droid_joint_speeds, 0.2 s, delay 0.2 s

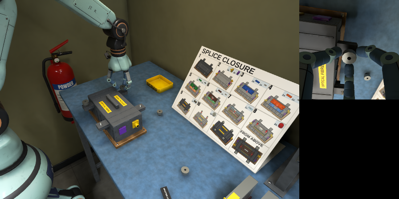R joints -8 16 107 -1 49 31, 439 65 116, -1 1 -100, 93 -38 -1, 30, tips 0 -23 146, 20 11 147, -20 11 146. Torso joints 259. Base. Camera 121 -600 581, 46 66 -60, 81 -59 -2

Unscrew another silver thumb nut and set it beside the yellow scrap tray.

[0.02, 0.00, 0.01, 0.03, -0.01, 2.20, 0.79, 0.000, 0.000, 0.000, 0.000, 0.000, 0.000, 0.000, 0.000, 0.000, 0.000, 0.000, 0.000, 0.00]
